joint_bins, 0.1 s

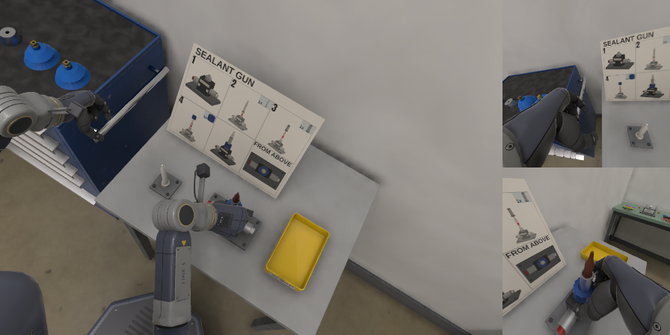R joints -73 22 37 90 -57 -91 109, 475 -36 120, 46 14 -88, 30 -95 0, 36, tips 15 11 124, 16 82 125, 7 43 74, -10 40 66, -22 39 60. L joints 93 51 -78 121 48 -78 46, 436 325 237, 15 -31 -94, -91 -42 0, 28, tips 15 -17 124, 16 -77 125, 6 -43 74, -10 -40 66, -21 -39 59. Torso joints 710. Base. Camera 174 -118 959, 45 11 -88, 50 -85 15

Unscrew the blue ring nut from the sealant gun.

136 149 131 100 114 112 160 97 128 128 128 128 128 128 128 128 128 128 128 128 128 128 128 128 128 128 128 128 128 128 74 128 128 128 128 128 128 128 128 128 128 128 128 128 128 128 128 128 128 128
